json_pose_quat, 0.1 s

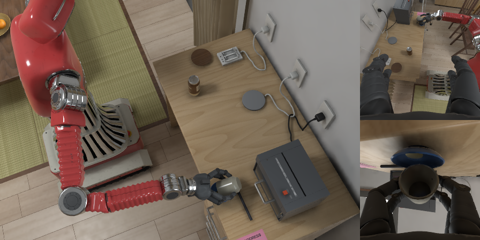R 514 -690 781, 87 -21 -44, 20 98 -6, 51, tips 19 -35 147, 18 32 146, -18 33 146, -18 -36 146. L 462 18 1153, 3 -74 -67, -99 -9 5, 126, tips 18 74 147, 18 -74 147, -18 -74 147, -18 74 147. Camera 276 -1020 2160, 11 43 -90, 93 -36 -6
{"right": {"position": [0.514, -0.690, 0.781], "rotation": [0.523, 0.070, 0.846, -0.080], "gripper": 0.051, "thumb": [0.019, -0.035, 0.147], "index": [0.018, 0.032, 0.146], "middle": [-0.018, 0.033, 0.146], "ring": [-0.018, -0.036, 0.146]}, "left": {"position": [0.462, 0.018, 1.153], "rotation": [0.288, 0.681, -0.610, 0.283], "gripper": 0.126, "thumb": [0.018, 0.074, 0.147], "index": [0.018, -0.074, 0.147], "middle": [-0.018, -0.074, 0.147], "ring": [-0.018, 0.074, 0.147]}}

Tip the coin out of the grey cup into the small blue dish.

{"right": {"position": [0.513, -0.690, 0.781], "gripper": 0.037, "thumb": [0.018, -0.024, 0.144], "index": [0.018, 0.015, 0.142], "middle": [-0.018, 0.015, 0.142], "ring": [-0.018, -0.020, 0.143]}, "left": {"position": [0.462, 0.019, 1.153], "rotation": [0.288, 0.681, -0.610, 0.284]}}
